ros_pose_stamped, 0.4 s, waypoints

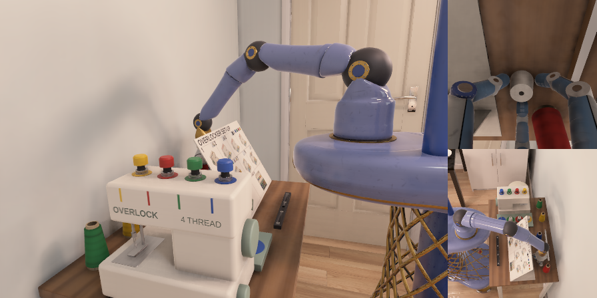R 594 -179 27, 0 0 -100, 86 -51 0, 42, tips 0 -29 147, 25 14 147, -25 14 146. Base. Camera 161 794 414, 33 -92 -23, -94 -33 -4
pose: {position: {x: 0.5944, y: -0.1790, z: 0.0266}, orientation: {x: 0.868, y: 0.497, z: -0.002, w: 0.000}}
gripper: {position: 0.0416}
thumb: {thumb_x: 0.0000, thumb_y: -0.0289, thumb_z: 0.1468}
index: {index_x: 0.0251, index_y: 0.0143, index_z: 0.1467}
middle: {middle_x: -0.0247, middle_y: 0.0142, middle_z: 0.1465}
base: {forward: 0.0000, left: 0.0000, turn_left: 0.000}

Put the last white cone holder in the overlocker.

pose: {position: {x: 0.5946, y: -0.1785, z: 0.0264}, orientation: {x: 0.867, y: 0.497, z: -0.002, w: 0.001}}
gripper: {position: 0.0312}
thumb: {thumb_x: 0.0000, thumb_y: -0.0229, thumb_z: 0.1468}
index: {index_x: 0.0201, index_y: 0.0123, index_z: 0.1467}
middle: {middle_x: -0.0207, middle_y: 0.0122, middle_z: 0.1464}
